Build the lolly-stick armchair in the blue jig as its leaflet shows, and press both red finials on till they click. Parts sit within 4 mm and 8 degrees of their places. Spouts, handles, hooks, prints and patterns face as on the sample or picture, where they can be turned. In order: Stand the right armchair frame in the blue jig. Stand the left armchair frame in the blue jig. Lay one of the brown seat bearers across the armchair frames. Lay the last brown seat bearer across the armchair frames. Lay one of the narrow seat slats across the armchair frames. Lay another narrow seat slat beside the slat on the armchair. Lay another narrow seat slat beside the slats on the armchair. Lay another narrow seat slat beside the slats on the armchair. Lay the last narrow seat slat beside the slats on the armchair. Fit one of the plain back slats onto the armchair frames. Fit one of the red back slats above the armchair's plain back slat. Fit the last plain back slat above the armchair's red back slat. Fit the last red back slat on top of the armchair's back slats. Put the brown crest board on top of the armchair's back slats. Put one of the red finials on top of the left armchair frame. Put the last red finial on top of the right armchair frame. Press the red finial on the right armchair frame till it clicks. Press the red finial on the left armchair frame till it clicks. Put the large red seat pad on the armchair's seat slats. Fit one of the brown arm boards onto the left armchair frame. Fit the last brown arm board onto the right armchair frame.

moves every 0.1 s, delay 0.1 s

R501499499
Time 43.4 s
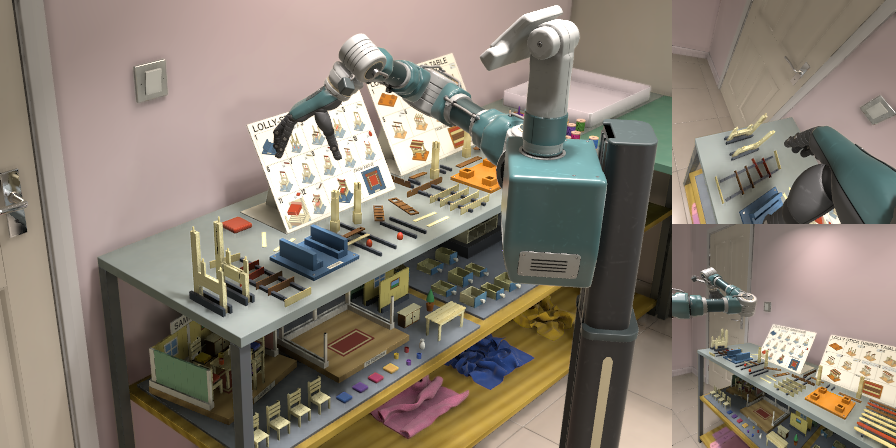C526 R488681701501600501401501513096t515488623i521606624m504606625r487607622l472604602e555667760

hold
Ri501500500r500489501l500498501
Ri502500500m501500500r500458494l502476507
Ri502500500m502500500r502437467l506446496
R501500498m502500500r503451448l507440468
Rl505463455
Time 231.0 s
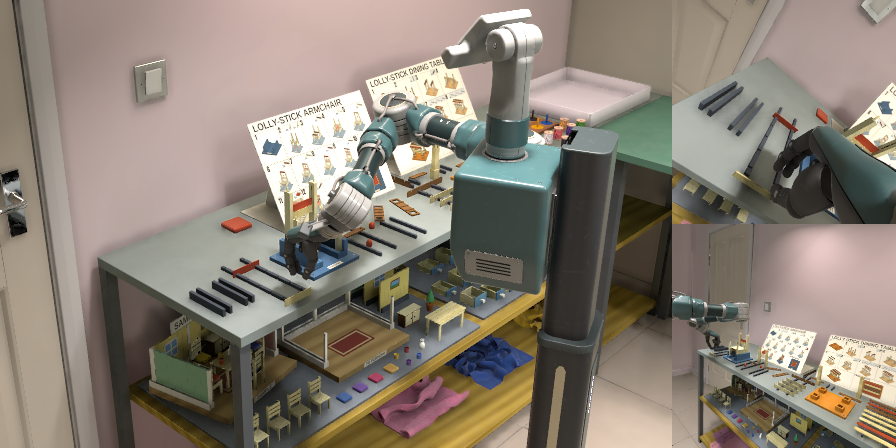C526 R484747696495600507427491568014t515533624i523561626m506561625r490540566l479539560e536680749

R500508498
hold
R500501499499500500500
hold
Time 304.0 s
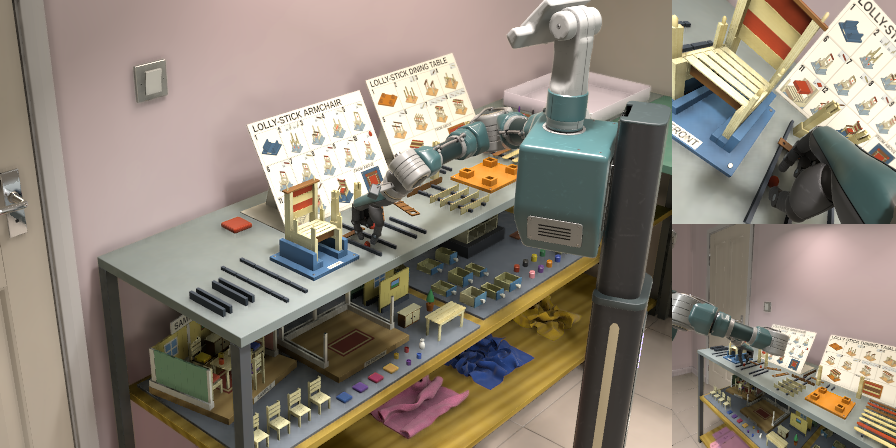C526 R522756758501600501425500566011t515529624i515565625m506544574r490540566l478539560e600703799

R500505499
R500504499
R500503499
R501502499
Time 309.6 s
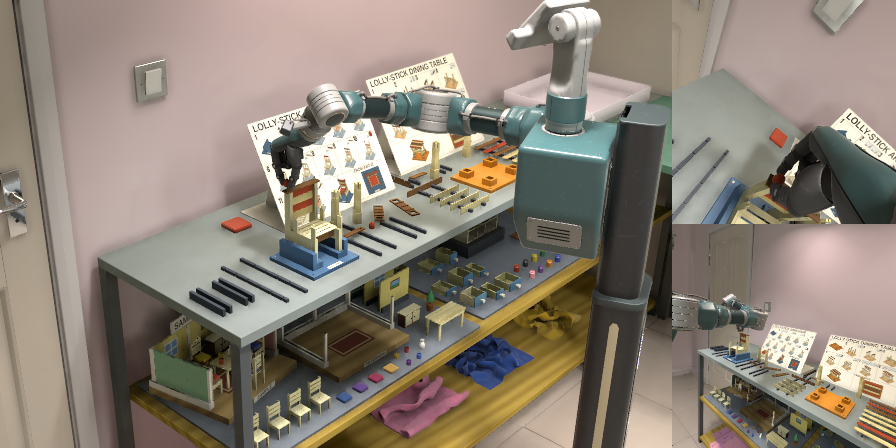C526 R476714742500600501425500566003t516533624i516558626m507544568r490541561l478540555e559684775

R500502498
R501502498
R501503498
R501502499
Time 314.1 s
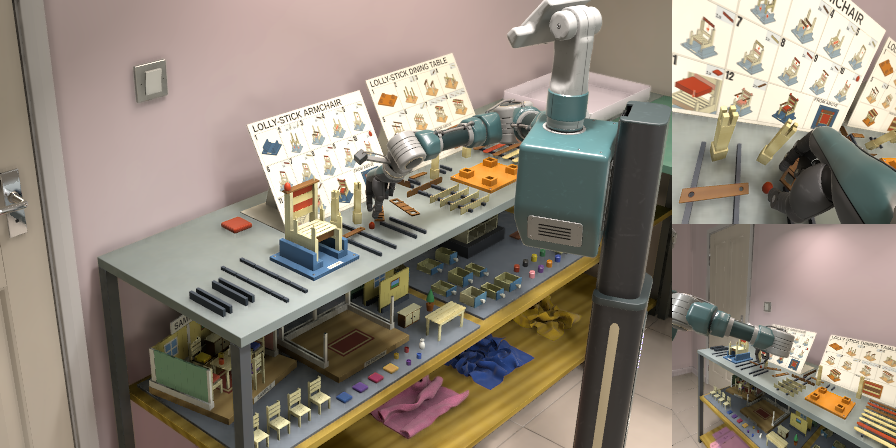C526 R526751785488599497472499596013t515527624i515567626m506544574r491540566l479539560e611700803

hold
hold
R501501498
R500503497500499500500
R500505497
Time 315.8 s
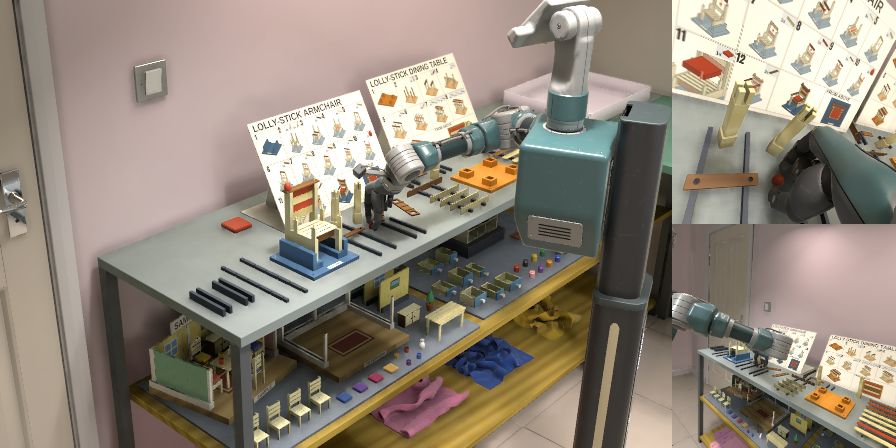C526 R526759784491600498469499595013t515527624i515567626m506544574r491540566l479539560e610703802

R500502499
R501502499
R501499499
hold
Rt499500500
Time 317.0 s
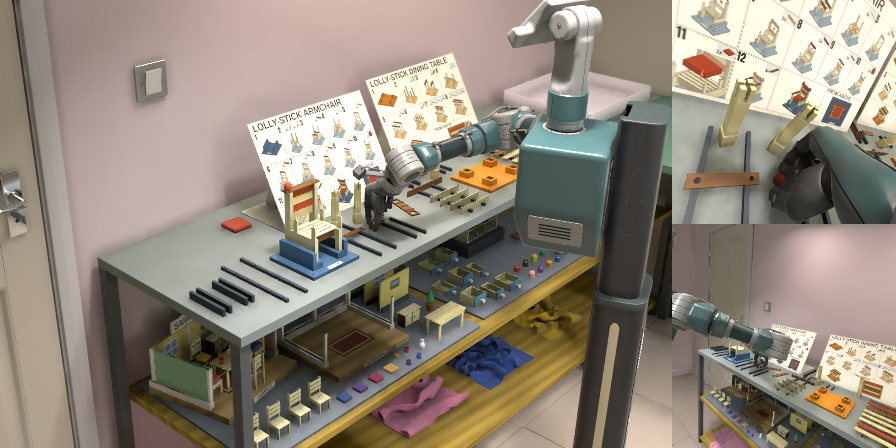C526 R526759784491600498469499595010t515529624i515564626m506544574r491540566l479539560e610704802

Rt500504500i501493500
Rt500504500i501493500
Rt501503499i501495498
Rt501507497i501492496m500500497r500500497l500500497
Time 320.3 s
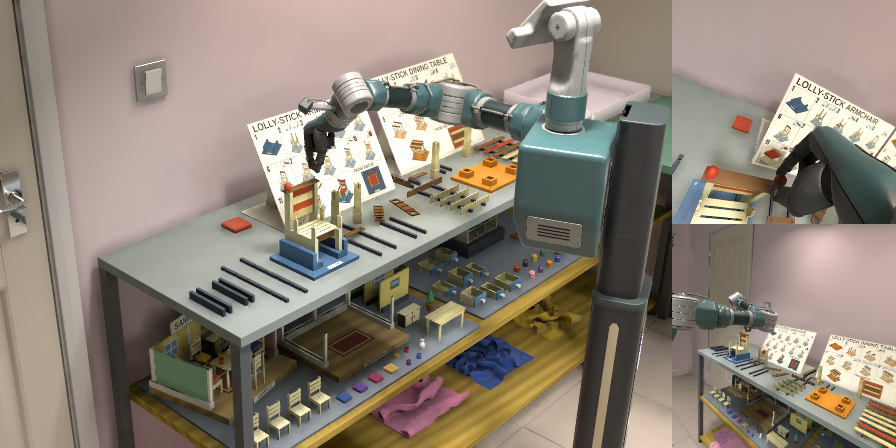C526 R490711757491600495450500587002t515533625i516556626m506544565r490541558l479541552e571683787

hold
R501501499t501509498r500501499
R501503499
R501504498
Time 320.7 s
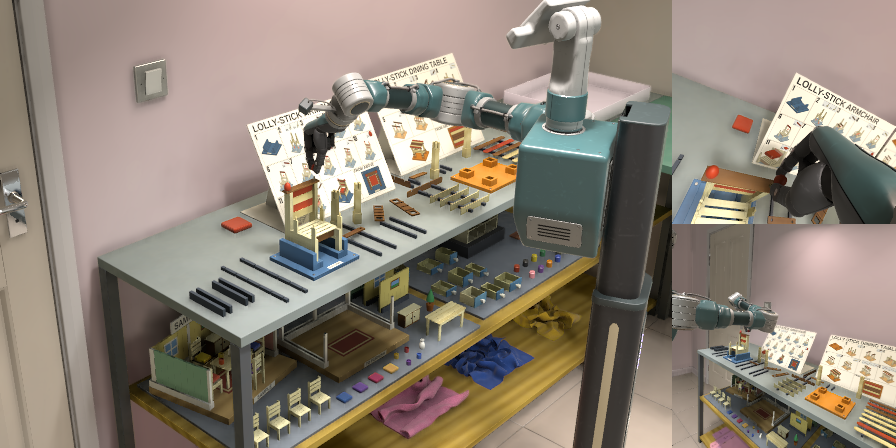C526 R490711757491599495450500587002t515533624i516556626m506544565r490542557l479541552e571683787

R501505498
R501505498
R501504499
R501504499
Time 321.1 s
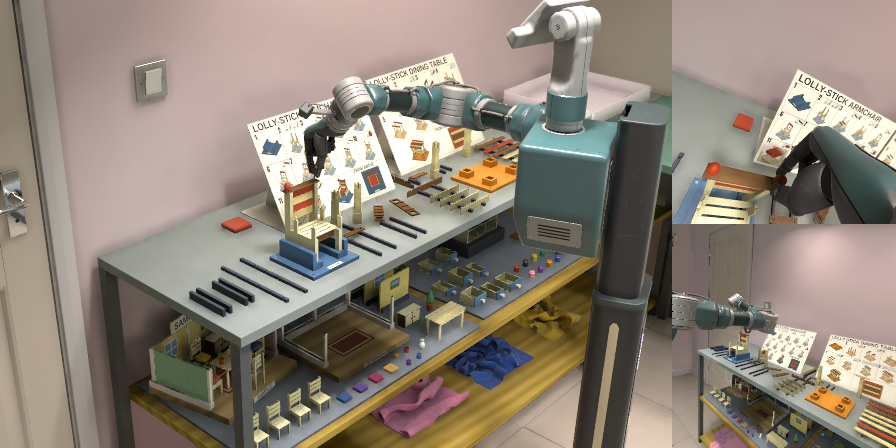C526 R491713757491599495450500587002t515533625i516556626m506544565r490542557l479541552e571685787

R501504499
R501503498
R500502498
R500502498
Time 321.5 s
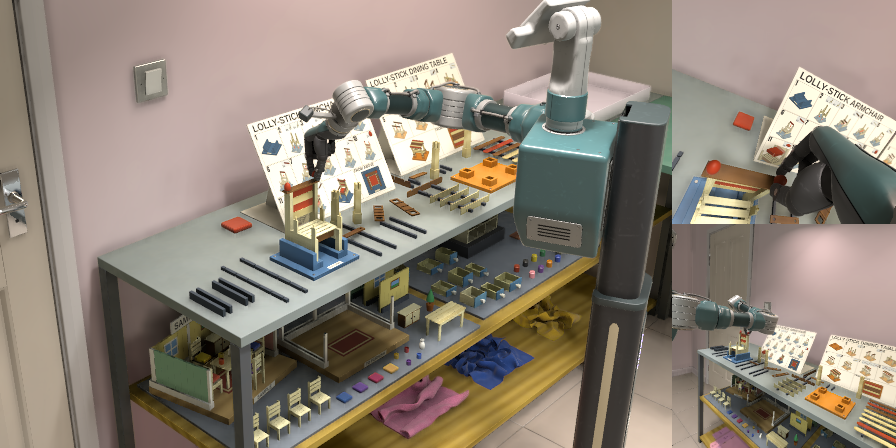C526 R491715757491599495450499587002t515533625i516557626m506544565r490542557l479541552e571686788

R501502499
R501502499
R501502499
hold
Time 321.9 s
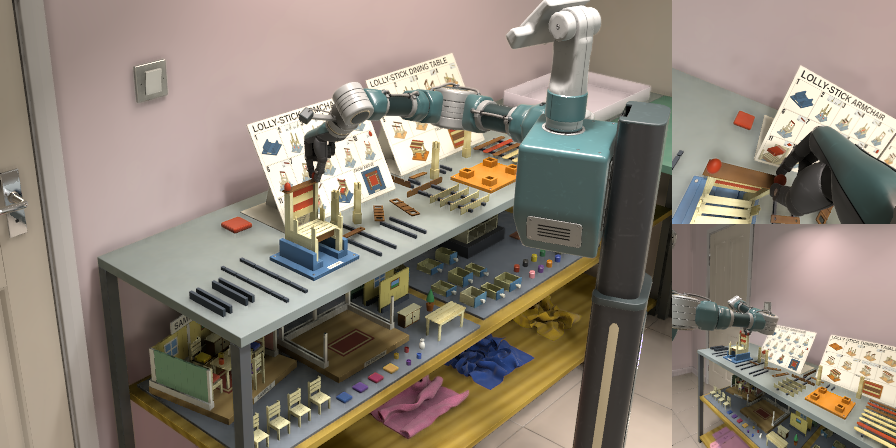C526 R491716757491599495450500587003t515533625i516557626m506544565r490542557l479541552e572686788

hold
Rt500508498i501492498
Rt500504499i500496499
R500499498t500499500i500500499
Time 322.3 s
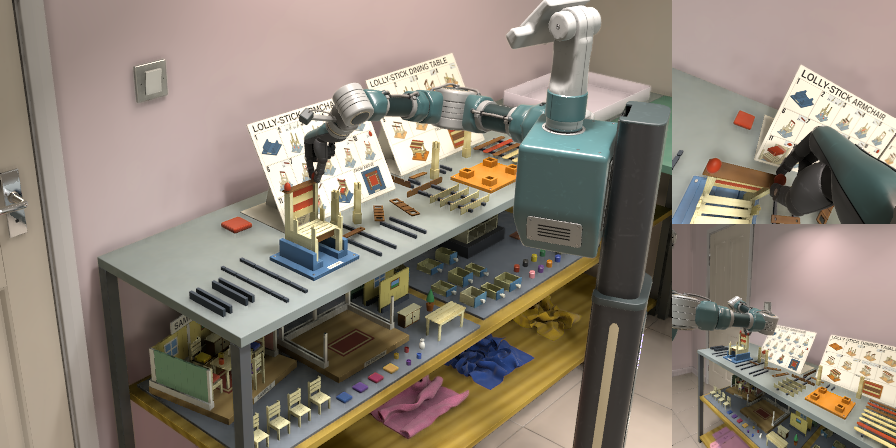C526 R491717757491599495450500587003t515533625i516557626m506544565r490542557l479541552e572686788

Ri500501500
Rt500498500i500501500
Rt500498500i500502500
Rt500496500i499504500
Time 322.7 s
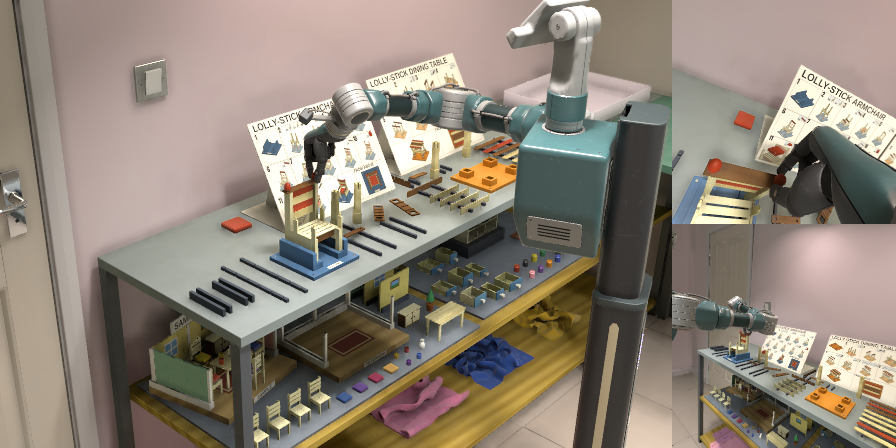C526 R491716757491599495450500587005t515531625i516559627m506544565r490542557l479541552e571686787

Rt500494499i499509499m500499503r500499504l500499503
Rt500497499i499507499m500498504
Rm500498505
Rt500501500i500501500m500499504r500500502l501498503
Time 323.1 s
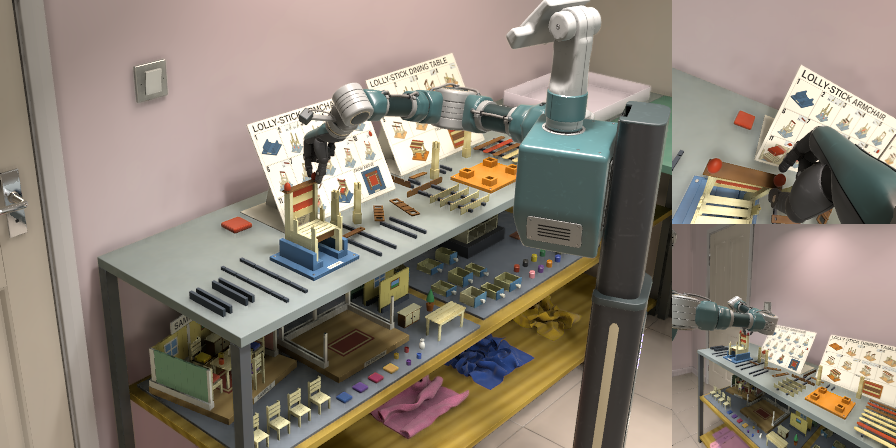C526 R491716757491599495450500587013t515526624i515566625m506543567r490541560l478540554e571686787

Ri500499500r500500502l501498503
R501499499m500500502
R501496499m500500502r500500502l500500502
R501493499m500501502r500500502
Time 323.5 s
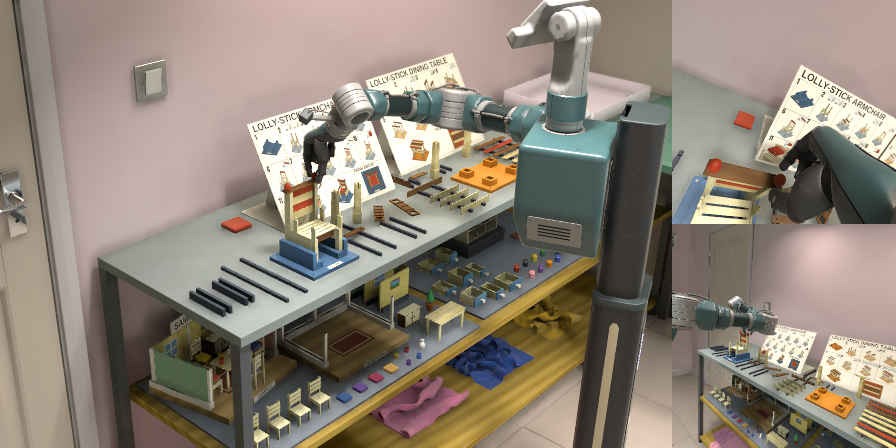C526 R491716757491599495450500587012t515527624i515567625m506542571r490541563l479538557e571686788

R501487498
R502482498m500501501r500500502l500501501
R502483499m500501501
R501487499m500501501r500499501
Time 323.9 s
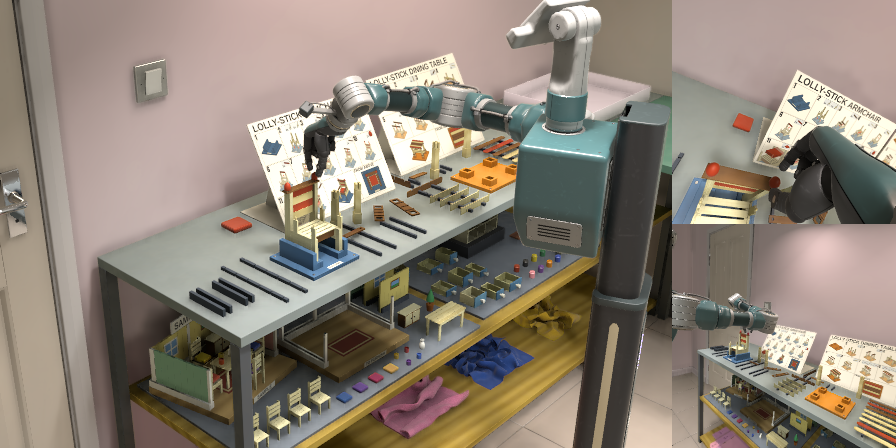C526 R491712757491599495450500587012t515527624i515567625m506543573r490541565l479538559e571684787

R500493499m500501501
hold
R501499498
hold
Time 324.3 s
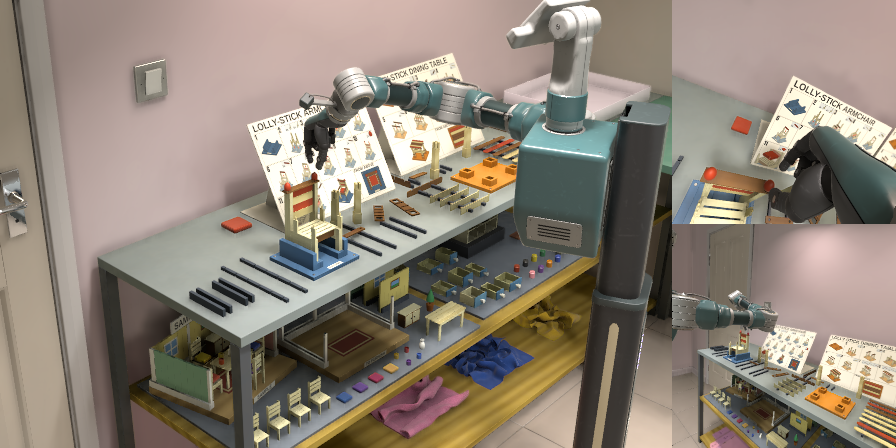C526 R491708757491599495450500587013t515527624i515566625m506544574r490540566l479539559e571683787

hold
hold
Ri500501500
Rt500490502i500514501m499502508r500500503
Rt497468500i501536496m498517529r499502517l501499510
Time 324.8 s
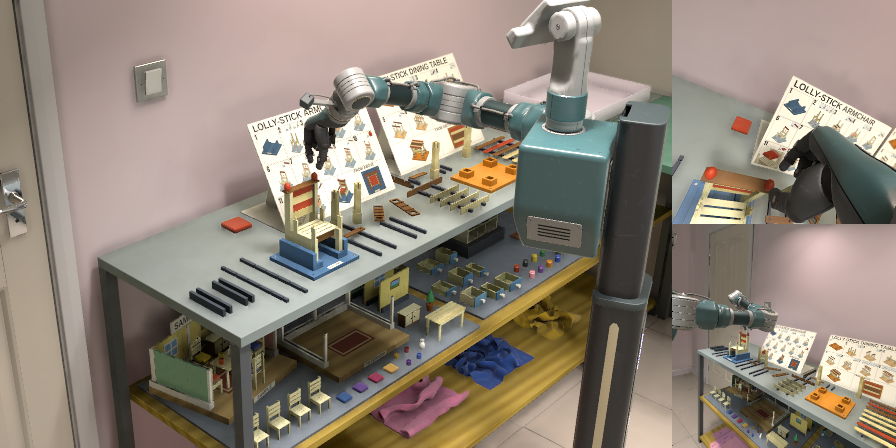C526 R491708757491599495450500587014t515527624i515568625m506544574r490540566l479539559e571683787

Rt500449490i502549488m497554539r496530544l498511534
Rt499453485i504545482m498575525r496574541l493549543
Rt500468483i504527486m500567502r498579520l490583513
Rt501485489i504513492m501537492r501553496l491570490
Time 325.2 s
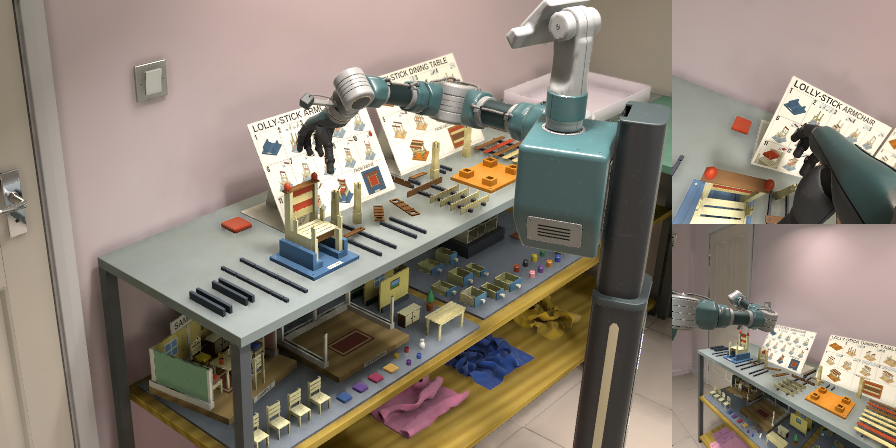C526 R491708757491599495450500587096t514474615i518622612m503607616r486590617l474568604e571683787

Rr502519493l497537479
Rt501498497r501512493l500510490
R500500499l501504496
R499502499502498501500
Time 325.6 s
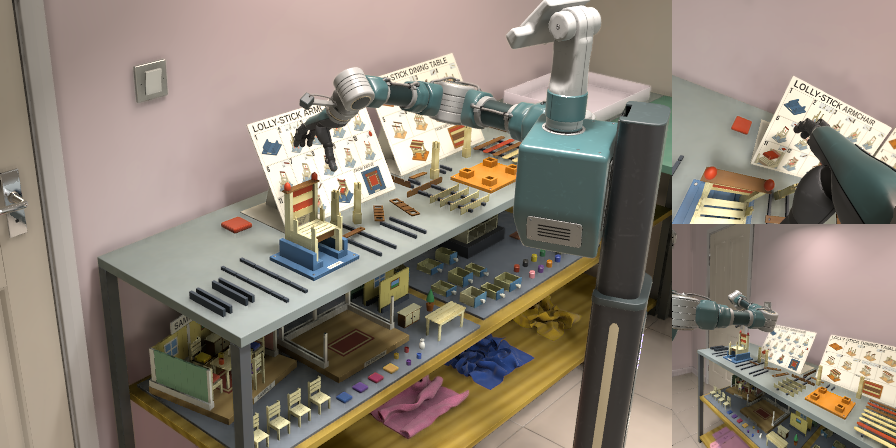C526 R491708757491599495450500587096t515464607i521629607m504630608r488628606l469624585e571683787

R498504498504497502500
R496508498507496502500
R494511498509494503500e500501500
R492516498512492504500e502504501
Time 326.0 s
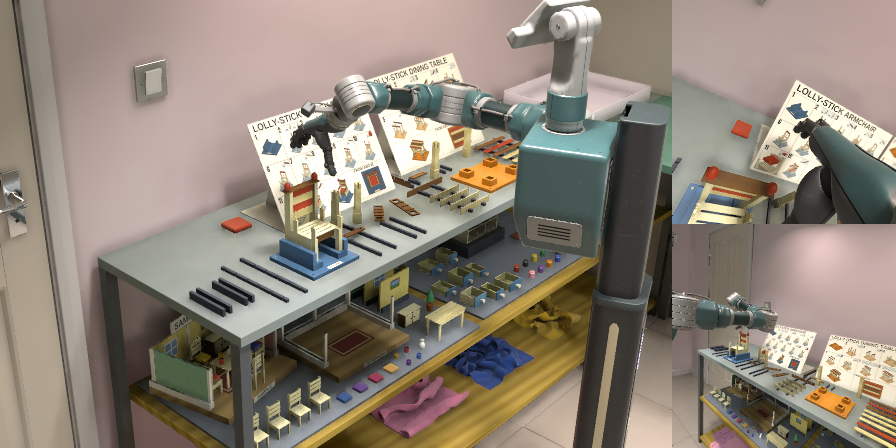C526 R489711757489599502446492584096t515464606i521630607m504630608r488631604l469625583e571683787

R490518499513491506500e502505501
R490520498514490507500
R490520498514490507500
R492518498512491507500
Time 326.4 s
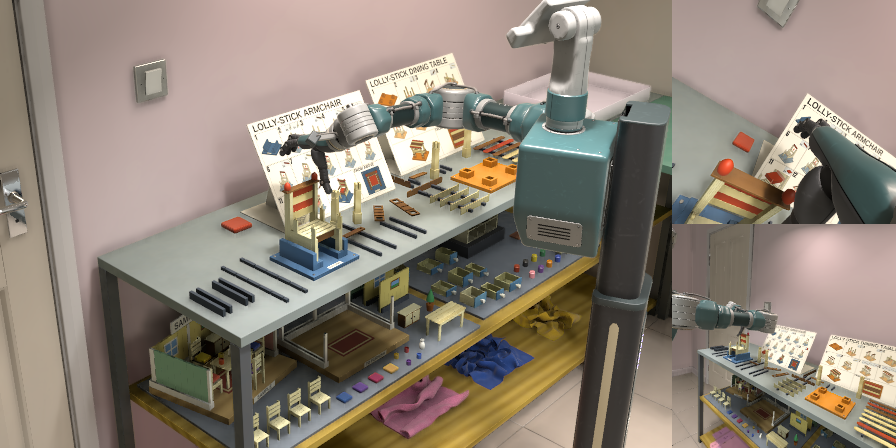C526 R485719758479596519437472572096t515464606i521630607m504630608r488631604l469625583e571685787

R494518498509493506500
R496520499506496504500
R497520499504498503500
R499517499
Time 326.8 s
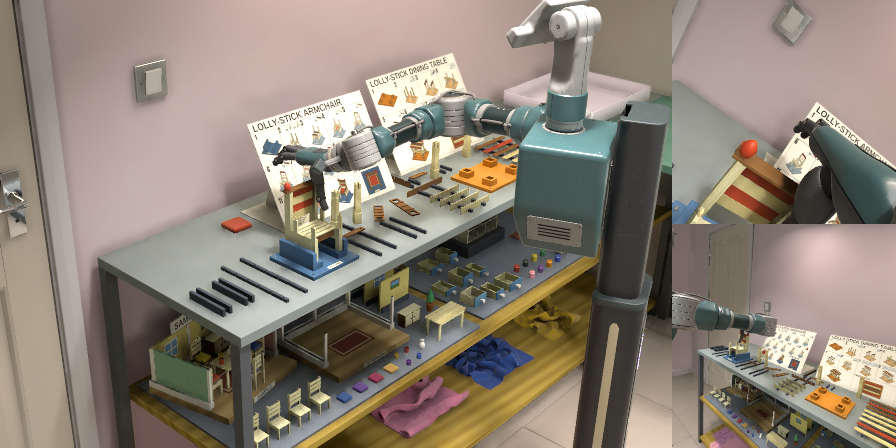C526 R482727758470591528433459562096t515464606i521630607m504630608r488631604l469625583e572689788

R500511499
hold
hold
hold
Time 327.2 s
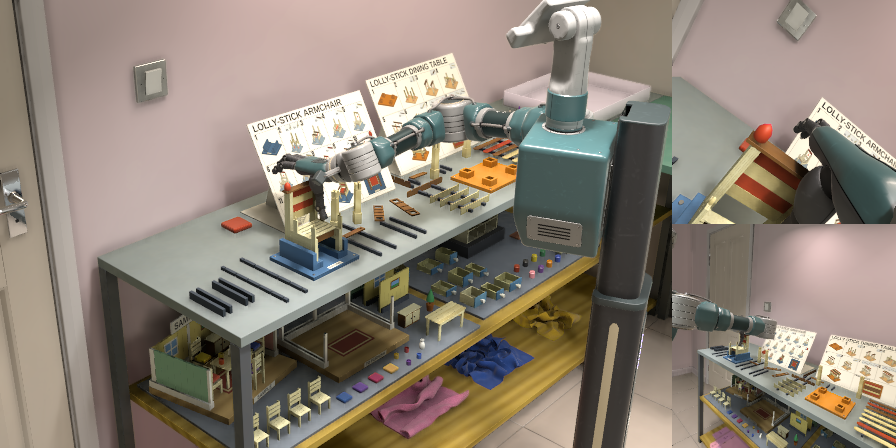C526 R481731758469591529433458561096t515464606i521630607m504630608r488631604l469625583e572693787

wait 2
R501501499
R501504499
R501506499
R500505499e500500500
R500505498e500500500
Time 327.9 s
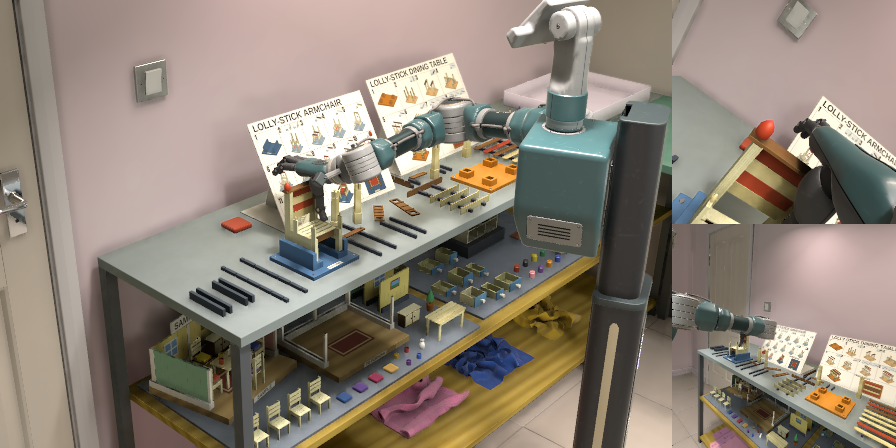C526 R481732758469591529433458561096t515464606i521630607m504630608r488631604l469625583e573693787

R500505498e500501500
R501506498
R501506499
R501507499
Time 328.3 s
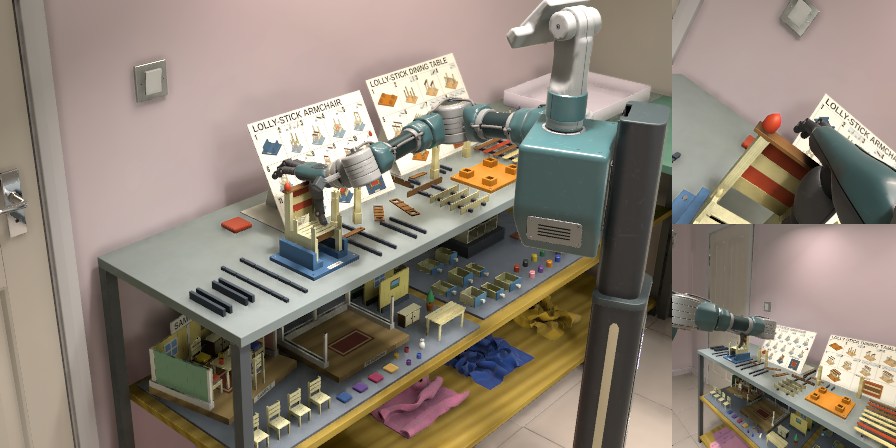C526 R481734758469591529433458561096t515464606i521630607m504630608r488631604l469625583e572693787

R502509499
R502511499
R501513500
R501514500
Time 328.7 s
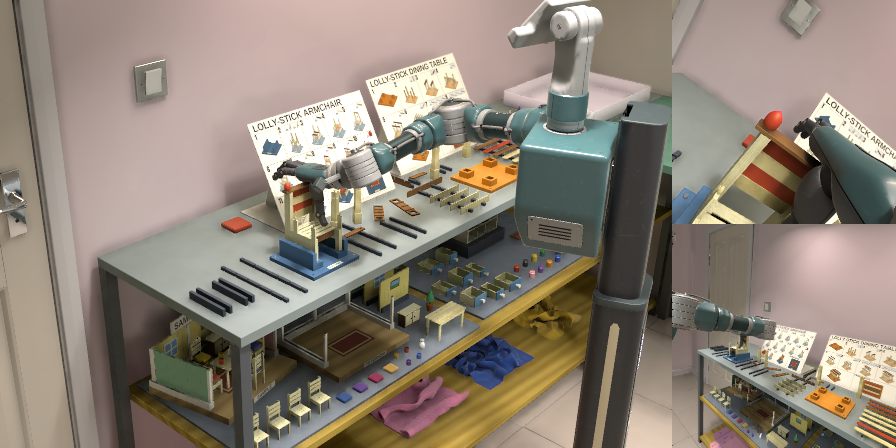C526 R481735758469591529433458561096t515464606i521630607m504630608r488631604l469625583e573694787

R502516499
R502519500
R502521500
R500500499
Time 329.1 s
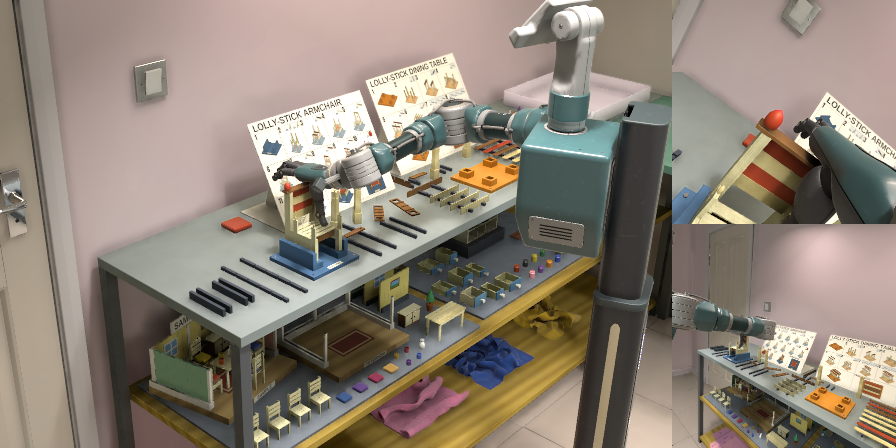C526 R481735758470591529433458561096t515464606i521630607m504630608r488631604l469625583e573694787

hold
hold
R502501498501500502500
hold
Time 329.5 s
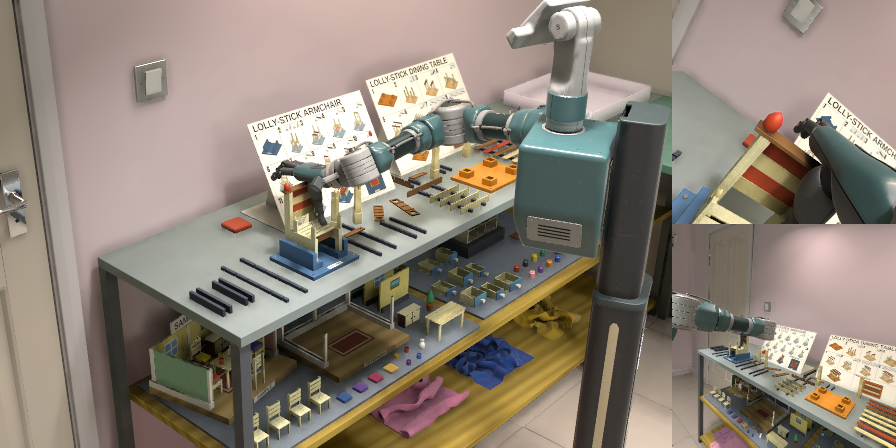C526 R481735758470591529433459562096t515464606i521630607m504630608r488631604l469625583e572694787

hold
R501502499
R502500498
R502495498501500501500
R500492496
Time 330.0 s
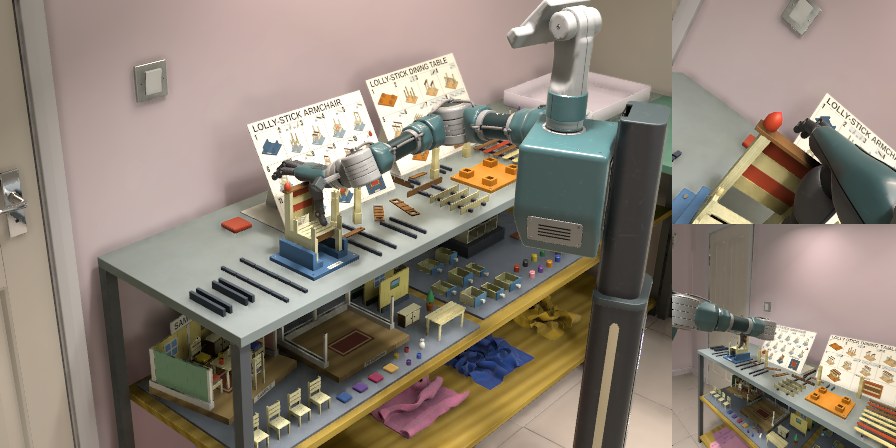C526 R481735758470591529433458561096t515464606i521630607m504630608r488631604l469625583e573694787

R497490493
R491492487500500501500
R484495480e482499484
R479498476e477497479
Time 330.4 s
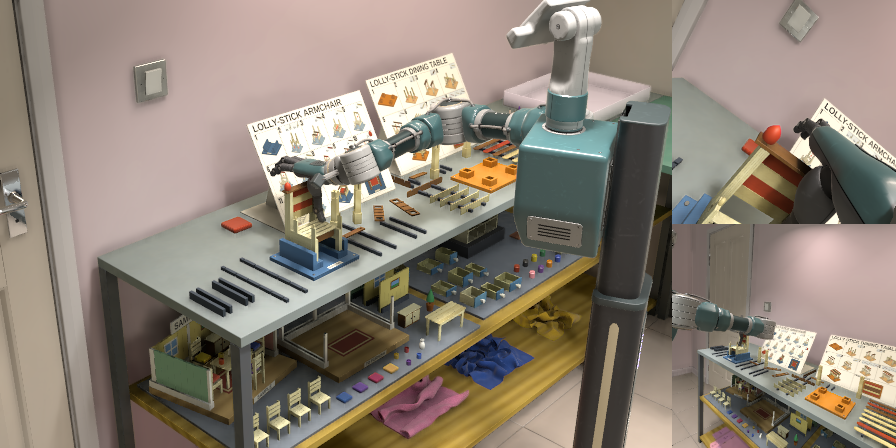C526 R480732756469590529433457561096t515464606i521630607m504630608r488631604l469625583e570694785

R478499474
R480499476
R485499481
R490501487
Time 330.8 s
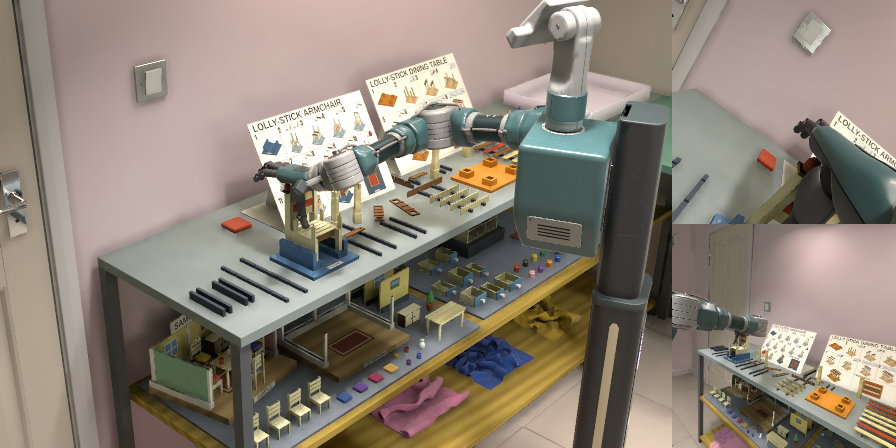C526 R470731746469590529433457561096t515464606i521630607m504630608r488631604l469625583e561693776

R495504493
R499505497
hold
hold
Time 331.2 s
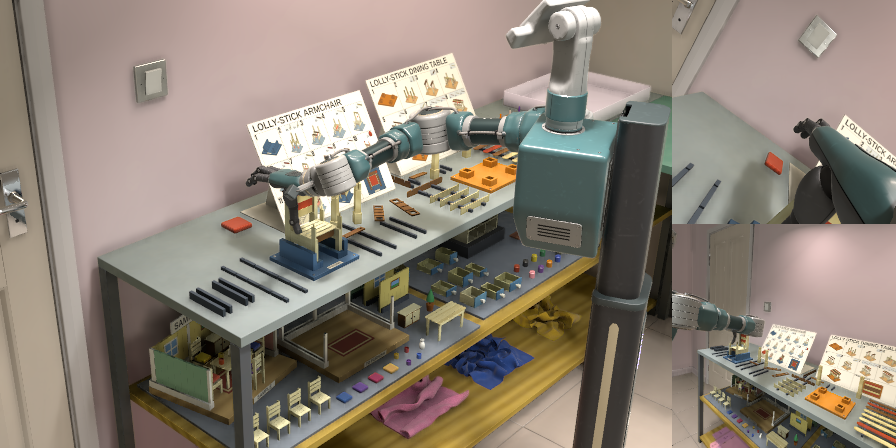C526 R467733743469590529433457561096t515464606i521630607m504630608r488631604l469625583e558694772

hold
R500501499
R500503499
R500505499
R500506499
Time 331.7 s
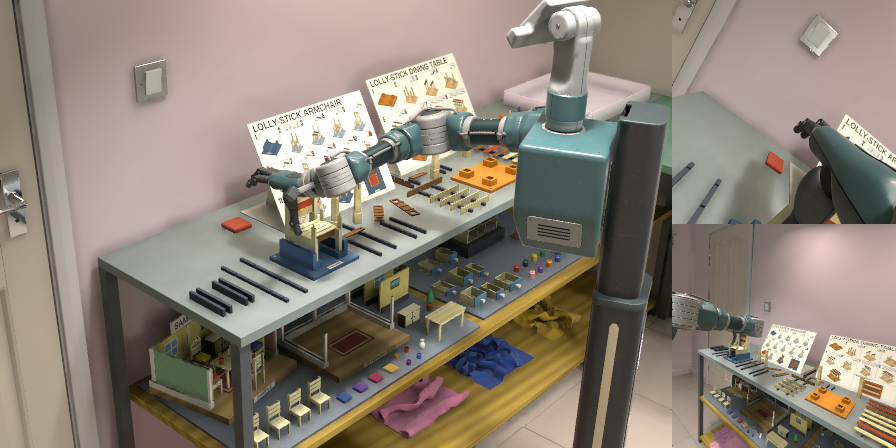C526 R467734743469590529433457561096t515464606i521630607m504630608r488631604l469625583e558695772

R501507499
R501507498
R502509498
R502511498
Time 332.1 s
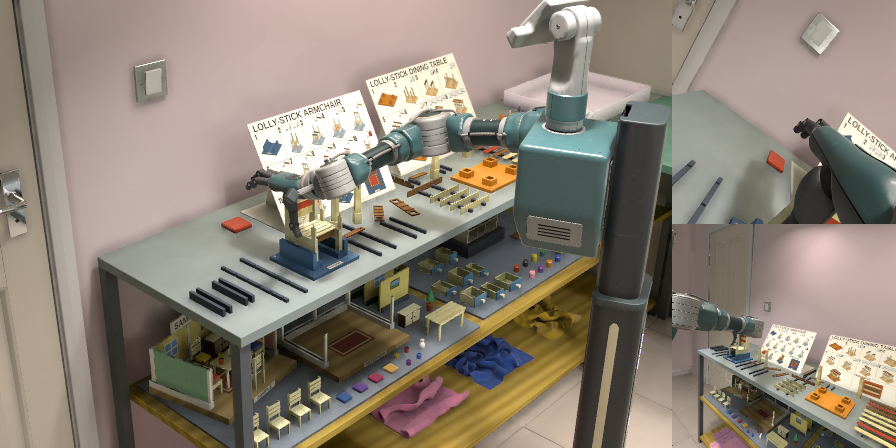C526 R467735743469591529433457561096t515464606i521630607m504630608r488631604l469625583e559696772

R502512499
R502514499
R502517499e501506499
R502519499e501506499
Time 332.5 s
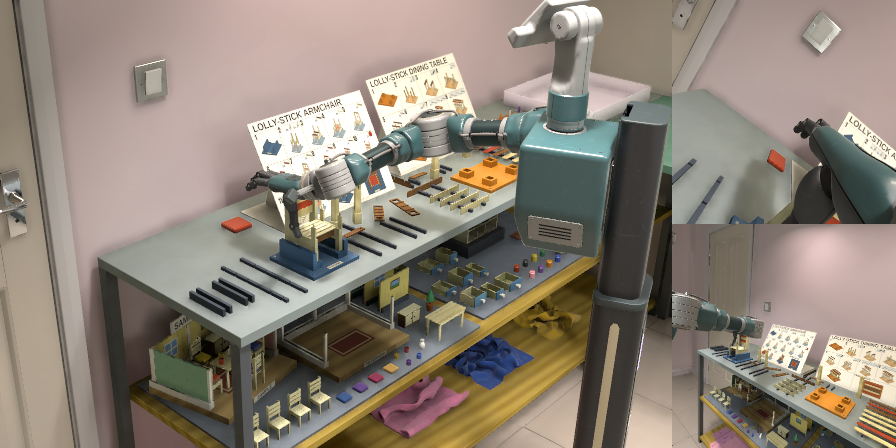C526 R467735743469591529433458561096t515464606i521630607m504630608r488631604l469625583e559696772

R500500499500500500500e500501500
R500500498501500501500
hold
hold
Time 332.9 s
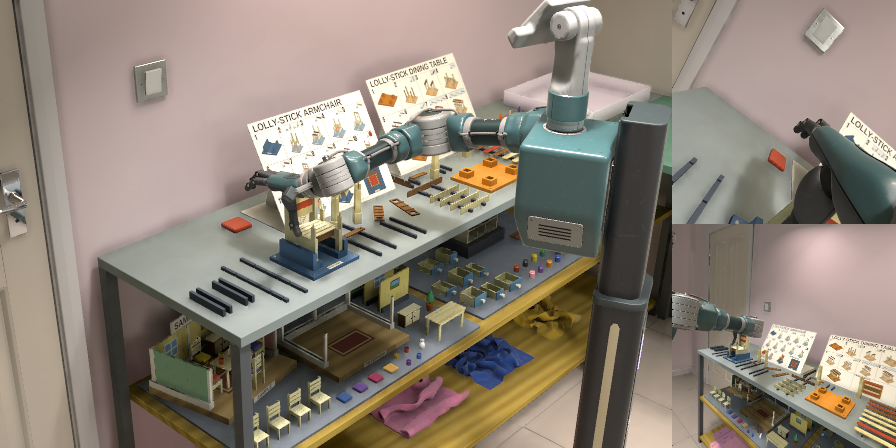C526 R467735743471591528432459561096t515464606i521630607m504630608r488631604l469625583e558696772

hold
hold
R502497497
R502490497
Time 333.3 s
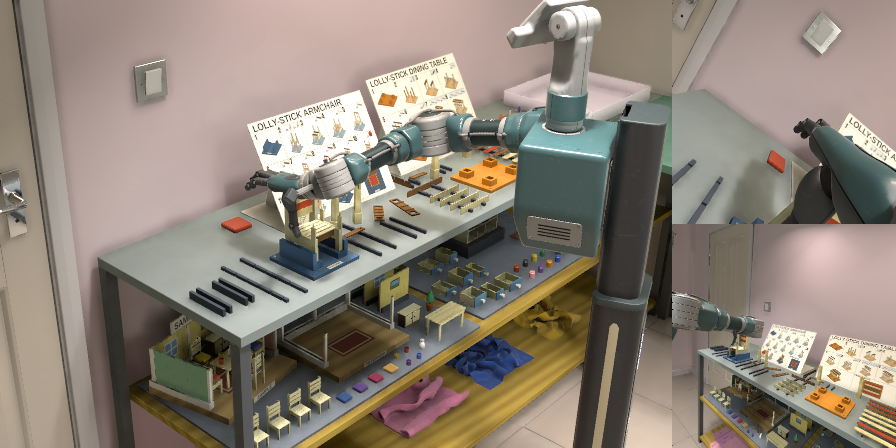C526 R467735743470591529433458561096t515464606i521630607m504630608r488631604l469625583e558696772

R502478498
R502467499
R502457499e498479503
R503452497500500500500e497474502
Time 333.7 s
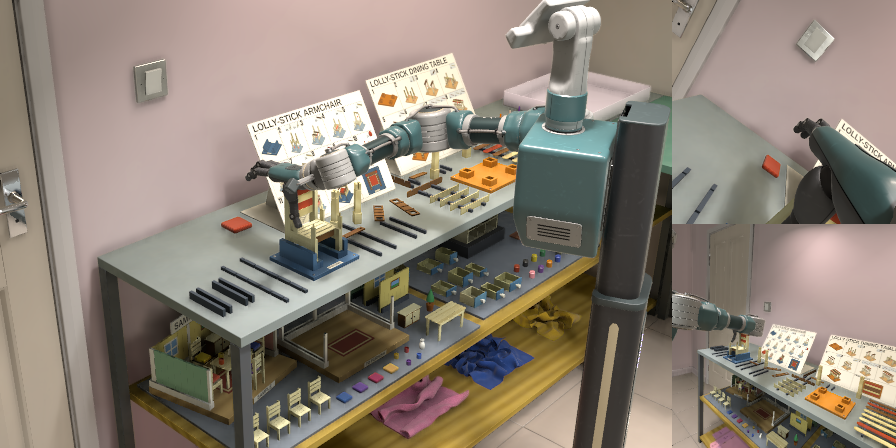C526 R467727743469590529433457561096t515464606i521630607m504630608r488631604l469625583e558693773

R509454491497499498500
R516461485495498495500
R518470484495497494500
R517478485495497494500
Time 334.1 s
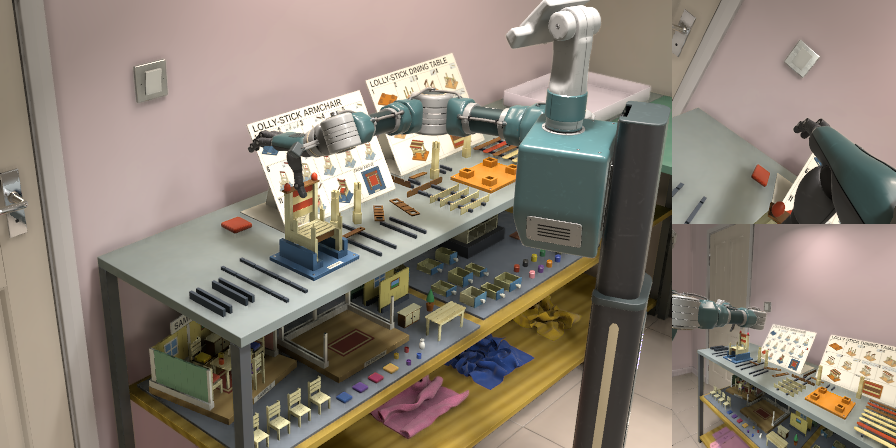C526 R471708740471593525431462562096t515464606i521630607m504630608r488631604l469625583e558683774

R513486488496498495500
R508490492498499497500
R504495495499500498500
hold
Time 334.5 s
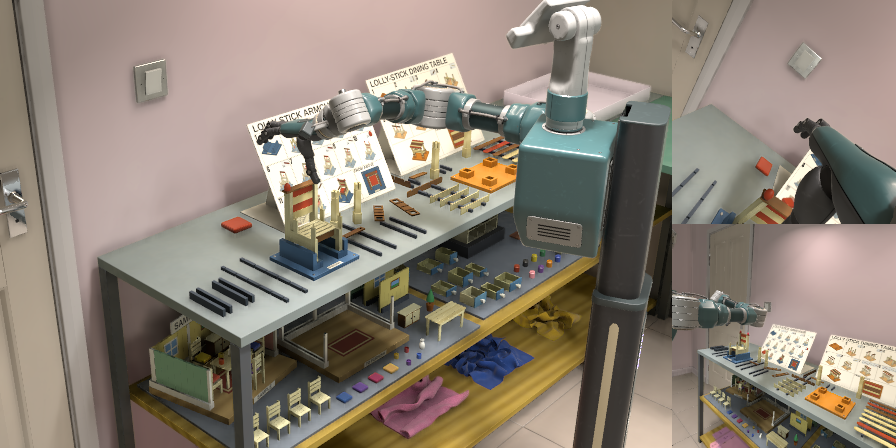C526 R477701735477595519427470561096t515464606i521630607m504630608r488631604l469625583e557680774

hold
hold
Rt500500501i500499501
Rt500505505i501494506m500497503r499491505l500499502
Rt503511510i502483513m501489509r499458511l502480517
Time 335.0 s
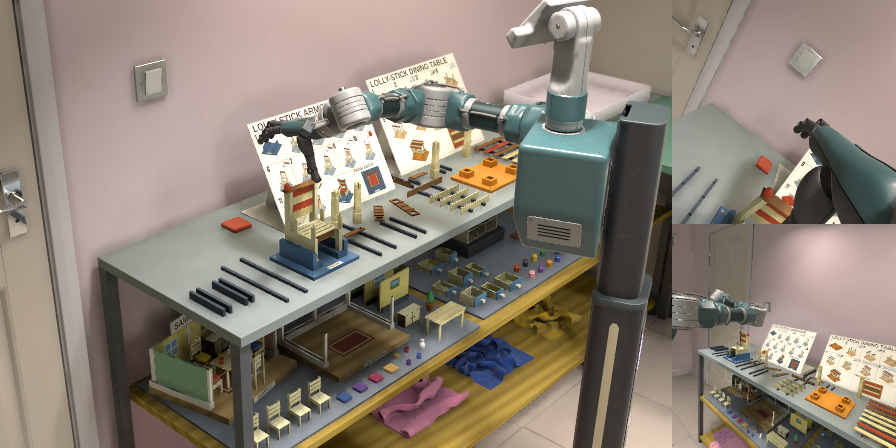C526 R477701735478596518427471562096t515464607i521629608m504630608r488631604l469625583e557680773

Rt502518513i502480514m502483513r501420489l506438518
Rt501518511i502483510m502482512r502426464l509420488
Rt501513507i501491505m501486508r502458457l507440457
R501499499l503478462
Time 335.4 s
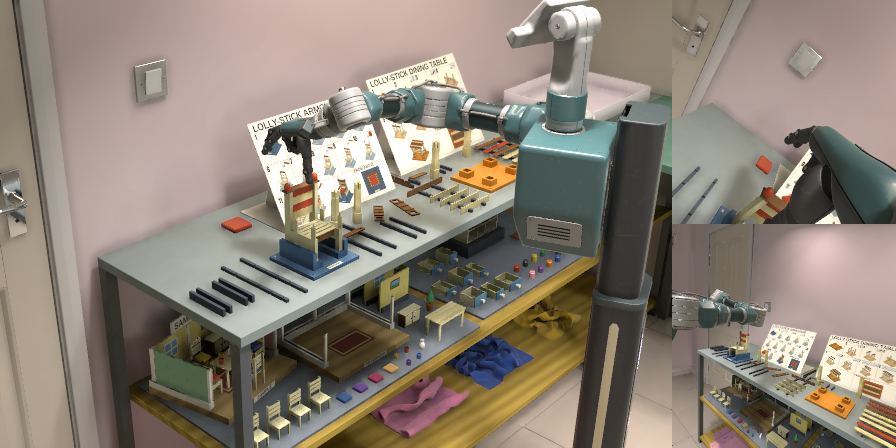C526 R477701735478596518427471562096t516483621i524608623m506612623r489545586l477547590e557680773

Rt498503501l500498483
Rt498501500l500500495
Rr500500495l501500496 B503501498
Rr500500496 B511502492
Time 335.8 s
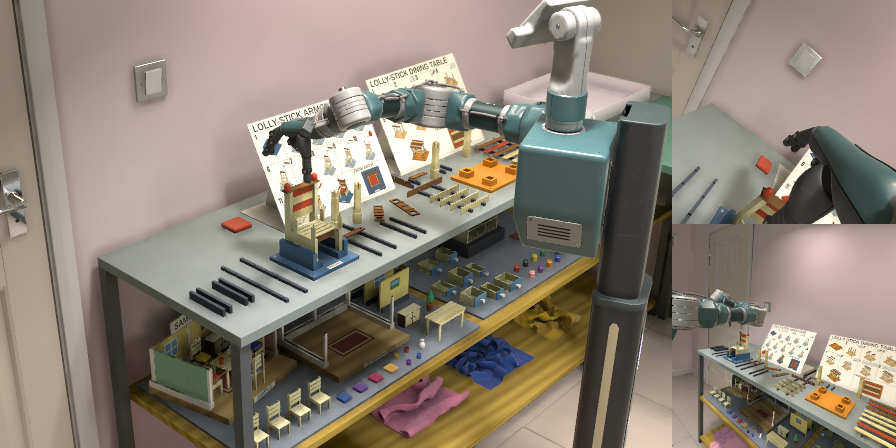C526 R477701735478596518427471562096t515488623i524606624m506606625r490540570l478539562e557680773

Rr500500498 B522504483
Rr500500499 B533506474
B540508469
B544509466
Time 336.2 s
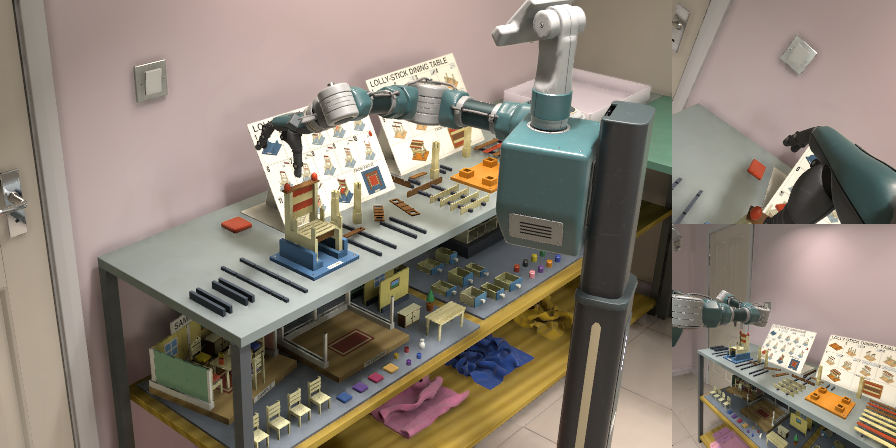C526 R470701745479596520430471566096t515488623i524606624m506606625r490540567l479539559e553680778

B544509467
B540508469
B533506474
B523504481
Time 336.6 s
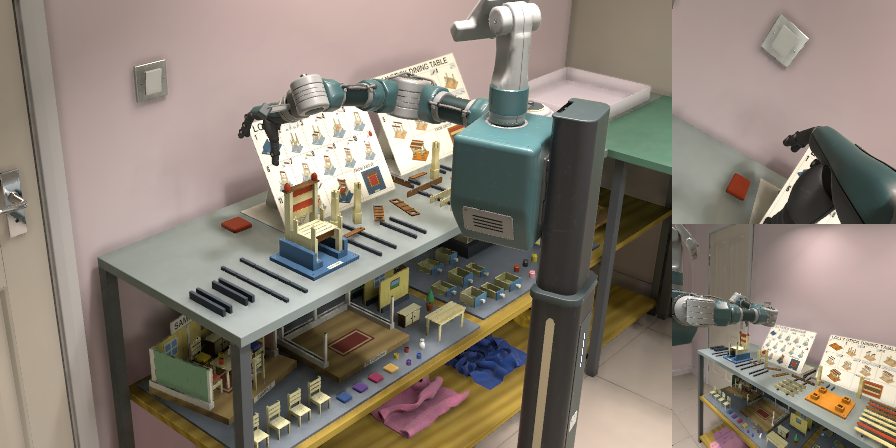C526 R459701763481596522437471572096t515488623i524606624m506606625r490540566l479539559e545680788

B512502490
hold
hold
hold
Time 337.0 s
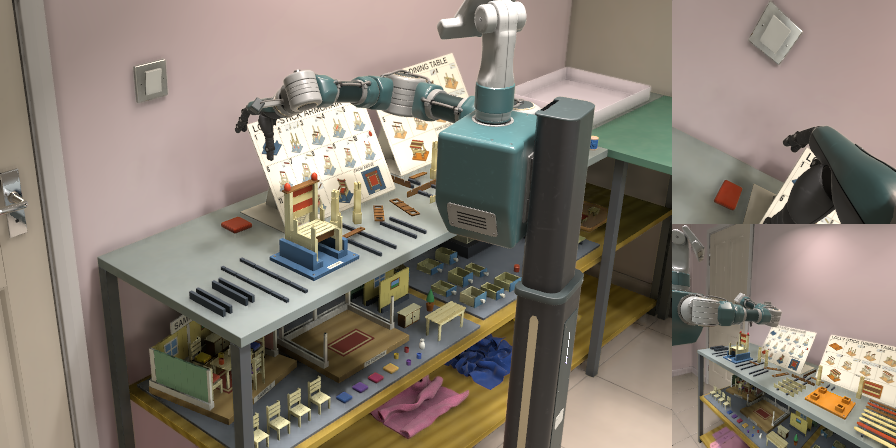C526 R457701769482596522439471574096t515488623i524606624m506606625r490540566l479539559e543680793

hold
hold
hold
hold
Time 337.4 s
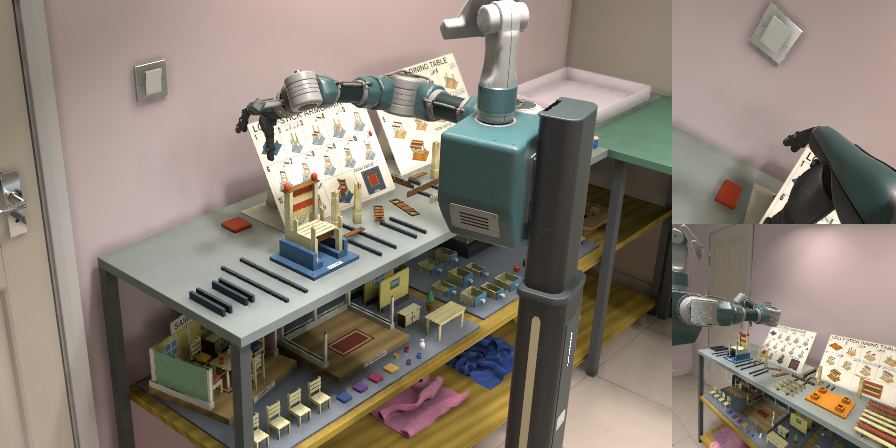C526 R457701768482596522439471574096t515488623i524606624m506606625r490540566l479539559e543680792

hold
hold
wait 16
R497503497t500508501i500494501m500496500
R492508496499499499500t500514501i500489501m500491500
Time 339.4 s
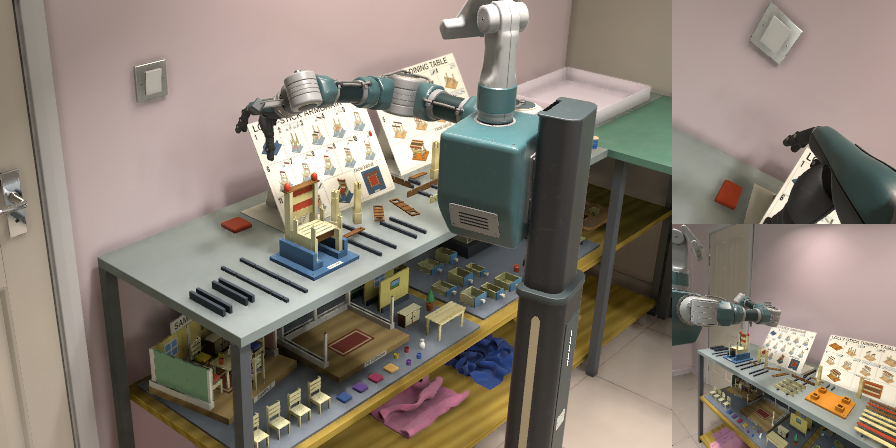C526 R457701768482596522439471574096t515488623i524606624m506606625r490540566l479539559e543680792

R485515494497498497500t500509501i500486500m500487500
R480521494496498496500t500507500i500495500m500488500
R475530495495497496500t500505500i500496500m500494500
R473539498494496495500i500497500m500499500
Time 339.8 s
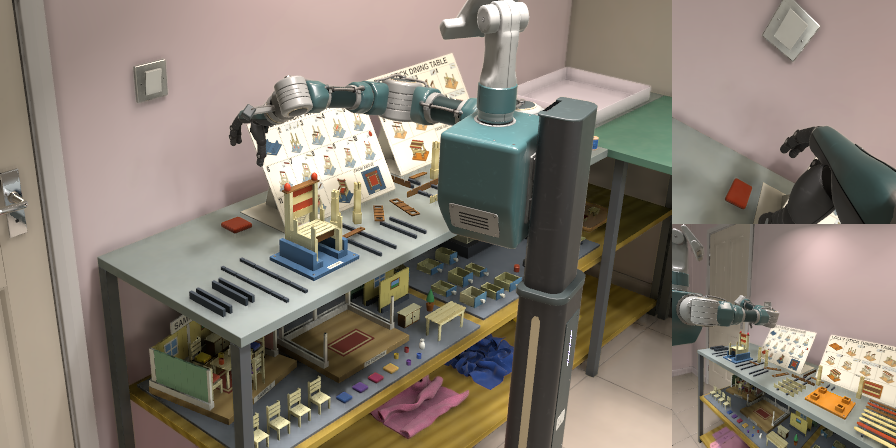C526 R451707767485597518436476573078t515500624i524592625m506593625r490540566l479539559e540682789

R475544505493496493500t500508500i500494500m500498500r500500498l500501499e491516488
R480546513492495493500t500501500i500499500m500499500r500500499l500501500e496516493
R487546522492495493500r500500501e503517499
R494545528493496493500r500500501l500500501
